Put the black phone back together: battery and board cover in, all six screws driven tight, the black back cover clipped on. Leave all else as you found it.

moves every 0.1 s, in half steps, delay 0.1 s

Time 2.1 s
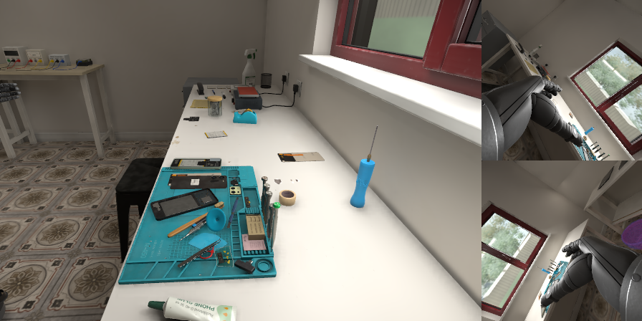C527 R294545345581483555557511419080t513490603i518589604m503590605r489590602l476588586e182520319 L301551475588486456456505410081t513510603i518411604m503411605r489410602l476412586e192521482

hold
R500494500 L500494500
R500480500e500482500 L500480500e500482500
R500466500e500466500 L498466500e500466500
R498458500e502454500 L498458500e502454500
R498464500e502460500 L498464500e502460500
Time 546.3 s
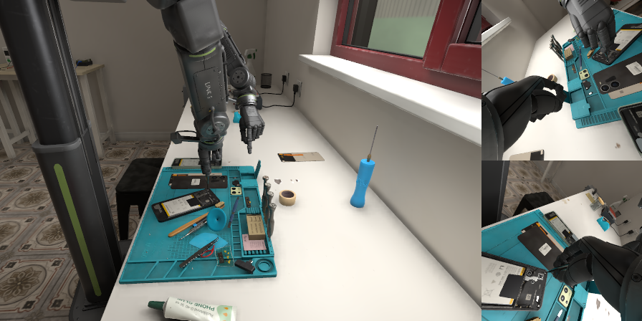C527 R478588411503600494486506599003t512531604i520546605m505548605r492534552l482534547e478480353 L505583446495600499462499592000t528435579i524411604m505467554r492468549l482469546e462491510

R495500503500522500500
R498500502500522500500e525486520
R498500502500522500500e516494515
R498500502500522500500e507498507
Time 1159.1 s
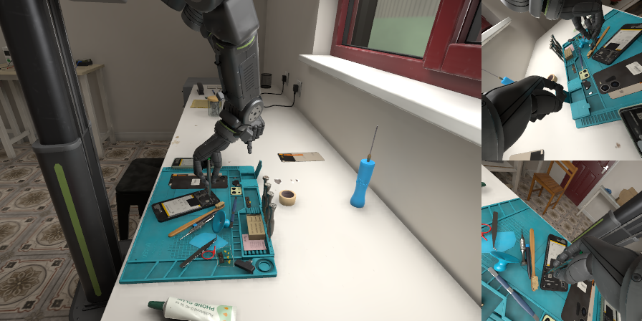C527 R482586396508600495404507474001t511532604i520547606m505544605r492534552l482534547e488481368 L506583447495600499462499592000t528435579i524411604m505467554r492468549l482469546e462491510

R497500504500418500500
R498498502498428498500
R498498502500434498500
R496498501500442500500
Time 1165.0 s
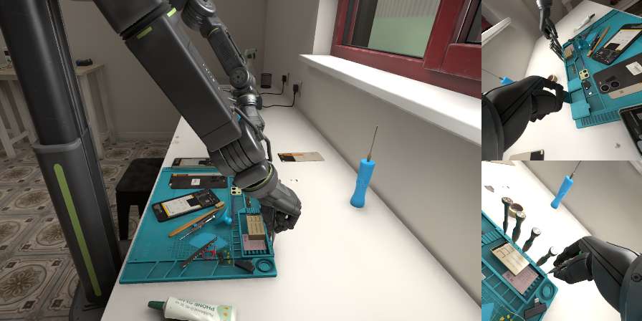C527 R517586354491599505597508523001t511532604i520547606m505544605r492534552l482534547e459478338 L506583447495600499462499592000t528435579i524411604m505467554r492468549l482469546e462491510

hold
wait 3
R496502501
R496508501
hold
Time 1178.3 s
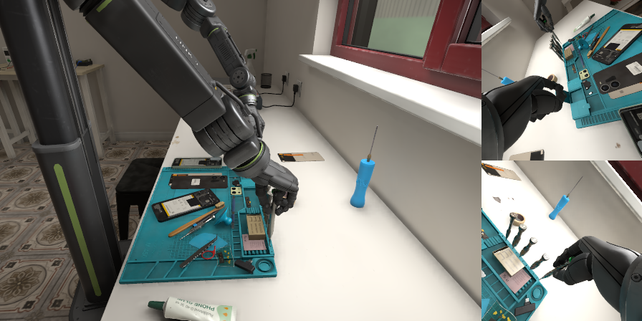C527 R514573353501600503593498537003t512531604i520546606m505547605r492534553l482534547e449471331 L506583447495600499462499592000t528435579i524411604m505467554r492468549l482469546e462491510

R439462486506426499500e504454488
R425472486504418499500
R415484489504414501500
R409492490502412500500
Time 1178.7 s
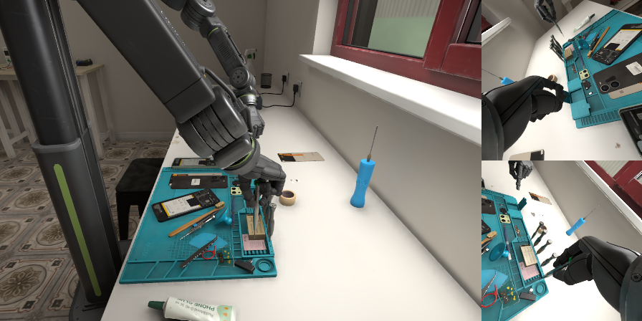C527 R504569351500600506569496572003t512531604i520546606m505547605r492534553l482534547e449464329 L506583447495600499462499592000t528435579i524411604m505467554r492468549l482469546e462491510

R404496493502412502500
R404498495500412502500
R403498497500412502500
R405498497500412500500t500503499r500501499
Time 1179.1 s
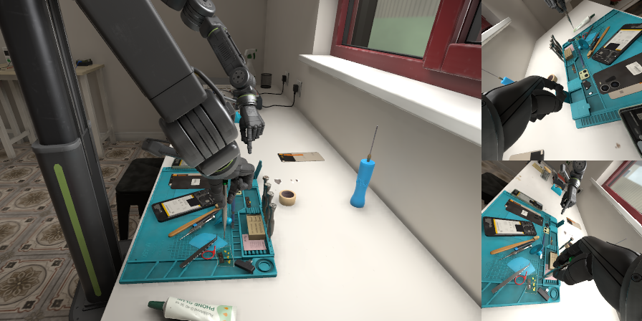C527 R489568350497600505527496596003t512531604i520546606m505547605r492534553l482534547e449462329 L505583446495600499462499592000t528435579i524411604m505467554r492468549l482469546e462491510

R405498497500412500500
R405498499500412502500
R405498499500412502500
R407498499500412502500
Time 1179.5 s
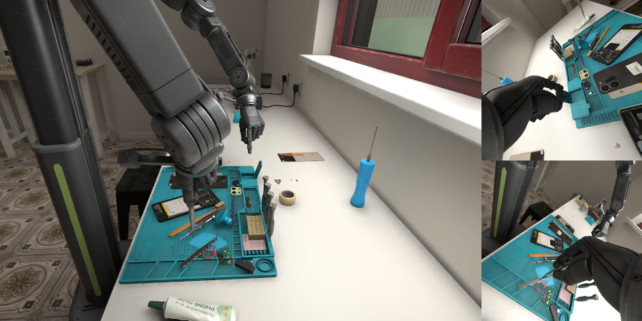C527 R475568350495600503479496598003t512531604i520546606m505547605r492534552l482534547e449461329 L505583447495600499462499592000t528435579i524411604m505467554r492468549l482469546e462491510

R407500501500412500500
R409504502500412500500
R413510500500412500500
R423522500500414502500
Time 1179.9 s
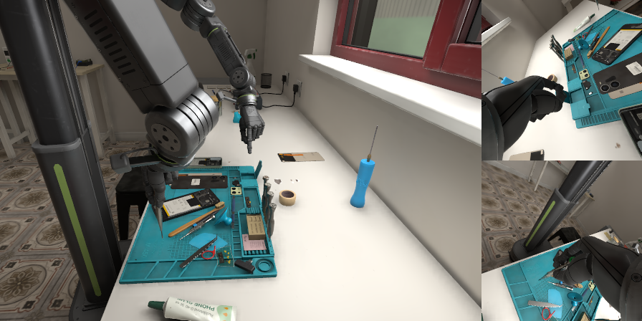C527 R460569350494600500436496577003t512531604i520546606m505547605r492534552l482534547e449460329 L505583447495600499462499592000t528435579i524411604m505467554r492468549l482469546e462491510

R433538502500416500500
R447546502500424500500
R461550504500434500500
R473542504498450500500
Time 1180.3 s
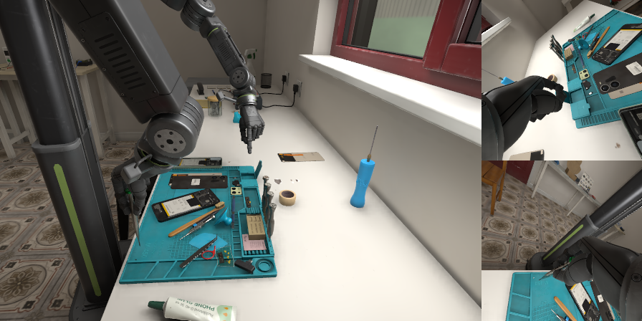C527 R451575350494600498410495542003t512531604i520546606m505547605r492534552l482534547e449466330 L505583447495600499462499592000t528435579i524411604m505467554r492468549l482469546e462491510

R481530503498464500500
R488516502498478500500
hold
hold
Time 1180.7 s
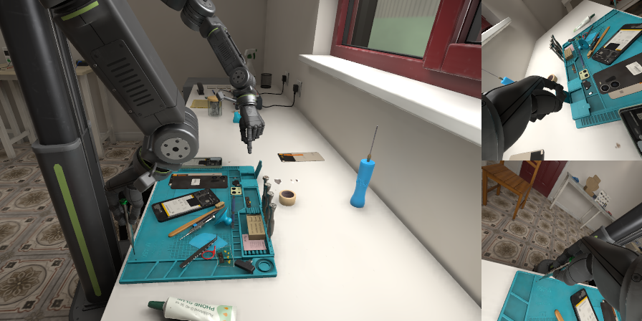C527 R449579350494600497404496527003t512531604i520546606m505547605r492534552l482534547e448471331 L505583447495600499462499592000t528435579i524411604m505467554r492468549l482469546e462491510

R498500502
hold
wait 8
R502502498
R505506497
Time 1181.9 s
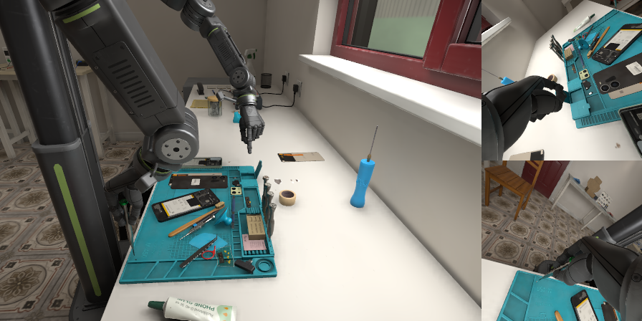C527 R449580350494600496404496527003t512531604i520546606m505547605r492534552l482534547e448471331 L505583447495600499462499592000t528435579i524411604m505467554r492468549l482469546e462491510

R505508497
R502508498
R500508500
R498506502
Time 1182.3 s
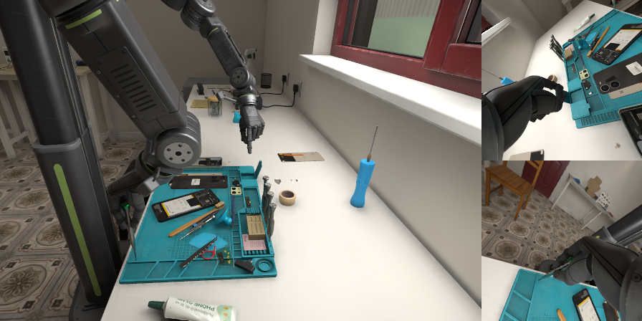C527 R450581349494600496404495527003t512531604i520546606m505547605r492534552l482534547e448473332 L505583447495600499462499592000t528435579i524411604m505467554r492468549l482469546e462491510

hold
R495502503
R495500503
R493500503
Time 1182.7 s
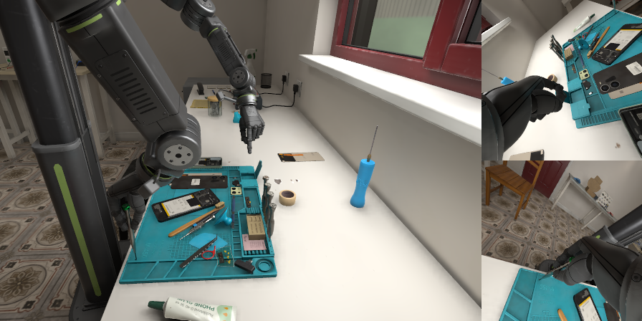C527 R450582349494600496404496527003t512531604i520546606m505547605r492534552l482534547e448473332 L505583447495600499462499592000t528435579i524411604m505467554r492468549l482469546e462491510

hold
R496498501
R498494502
R498492502
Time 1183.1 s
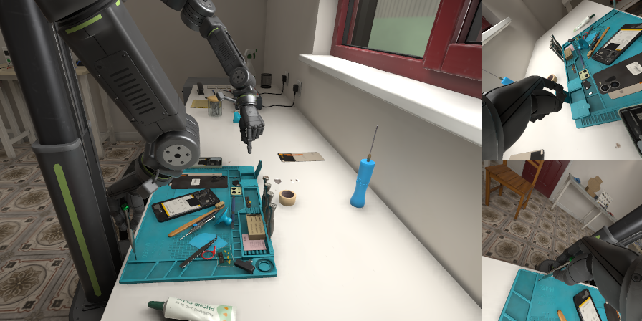C527 R449582349494600496404496527003t512531604i520546606m505547605r492534552l482534547e448473332 L505583447495600499462499592000t528435579i524411604m505467554r492468549l482469546e462491510

R498486502
R496482501
hold
hold
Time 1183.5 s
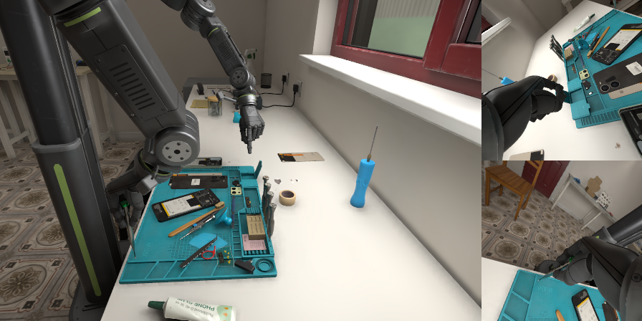C527 R449580349495600496404496527003t512531604i520546606m505547605r492534552l482534547e448471331 L505583447495600499462499592000t528435579i524411604m505467554r492468549l482469546e462491510

hold
hold
R498498502
hold
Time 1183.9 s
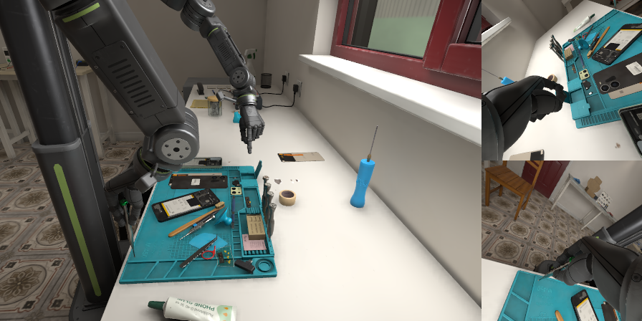C527 R449580349494600496404496527003t512531604i520546606m505547605r492534552l482534547e448471331 L505583447495600499462499592000t528435579i524411604m505467554r492468549l482469546e462491510

hold
R501486508500492498500
R504472515501484496500
R512454528501470496500
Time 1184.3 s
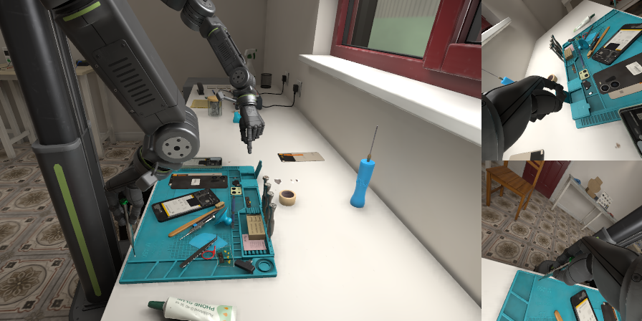C527 R449578350495600496403496524003t512531604i520546606m505547605r492534552l482534547e449469331 L505583446495600499462499592000t528435579i524411604m505467554r492468549l482469546e462491510

R520444540503458496500
R533448562503446496500
R544458578501438496500
R551474587501436496500
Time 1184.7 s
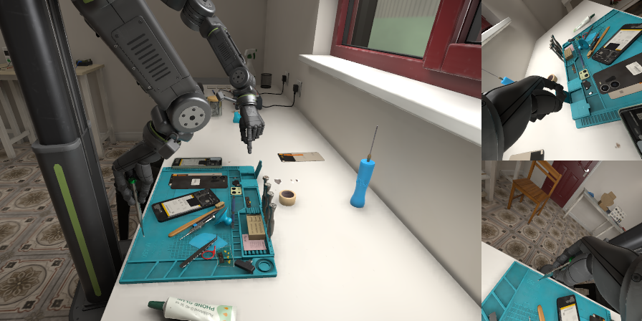C527 R454570358498600497400498497003t512531604i520546606m505547605r492534552l482534547e450468331 L505583447495600499462499592000t528435579i524411604m505467554r492468549l482469546e462491510

R551486587500440498500e537558534
R551496587500444498500e570544545
R551498589500444498500e602526561
R555498590501442496500e622510576
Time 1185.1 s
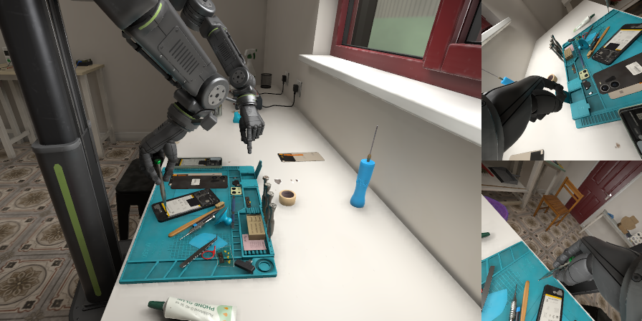C527 R462569373500600497406499465003t512531604i520546606m505547605r492534552l482534547e459476337 L505583446495600499462499592000t528435579i524411604m505467554r492468549l482469546e462491510

R559504590501438496500e627506593
R559514586501434496500e621508606
R553530575500436498500e604514612
R541544561500442498500e582516606
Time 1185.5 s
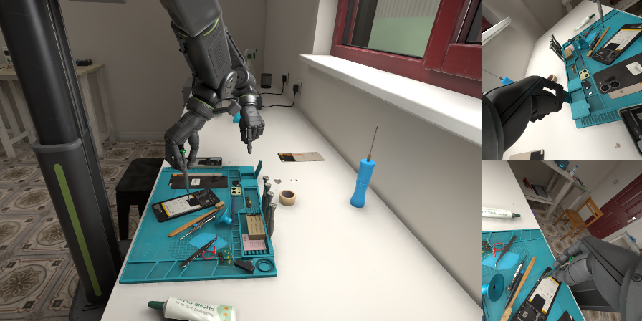C527 R472571387503600499424501435003t512531604i520545606m505547605r492534552l482534547e479477352 L506583447495600499462499592000t528435579i524411604m505467554r492468549l482469546e462491511

R528548543500454498500e559516590
R518542529500466498500e540514569
R510526516500480498500e521510544
hold
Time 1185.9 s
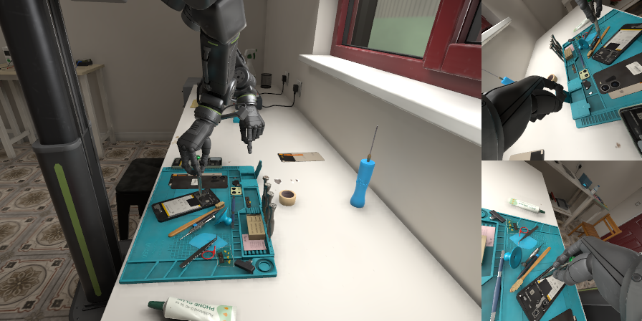C527 R476578392503600499440501420003t512531604i520545606m505547605r492534552l482534547e487480365 L506583447495600499462499592000t528435579i524411604m505467554r492468549l482469546e462491510

R499504504
hold
hold
hold
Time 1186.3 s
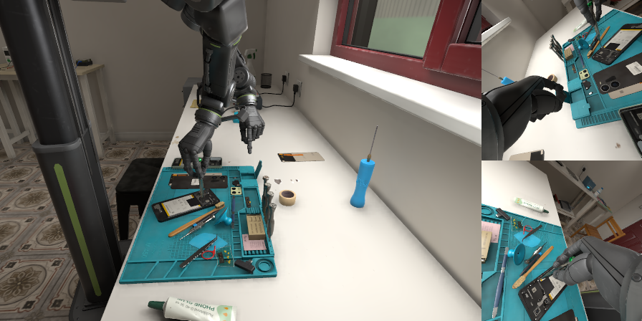C527 R477579393504600499442502419003t512531604i520545606m505547605r492534552l482534547e487480366 L506583447495600499462499592000t528435579i524411604m505467554r492468549l482469546e462491510

R498498502
hold
hold
hold
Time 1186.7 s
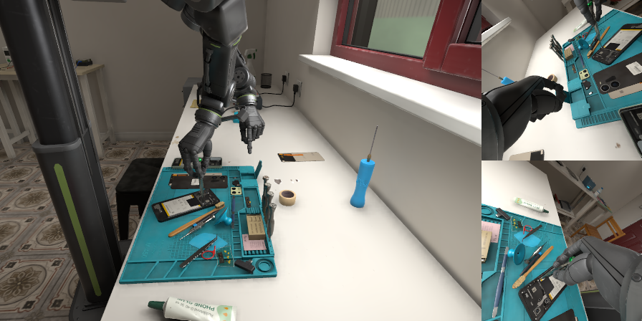C527 R477579393504600499442502419003t512531604i520545606m505547605r492534552l482534547e487480366 L506583447495600499462499592000t528435579i524411604m505467554r492468549l482469546e462491510

hold
hold
hold
R498498500
